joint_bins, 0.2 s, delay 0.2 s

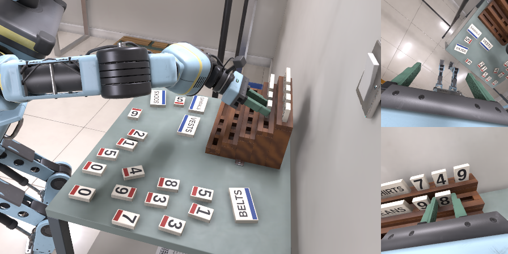R joints 141 27 -121 85 37 -71 -77, 756 -255 134, 83 -41 -38, -44 -90 1, 33. L joints 167 24 -94 73 -53 115 -125, 474 154 384, 0 0 -100, 0 -100 0, 110. Torso joints 331. Base. Camera 356 -959 594, 22 79 -58, 97 -21 8

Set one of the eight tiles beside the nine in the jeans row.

128 128 128 128 128 128 128 99 128 128 128 128 128 128 128 255 128 128 128 128
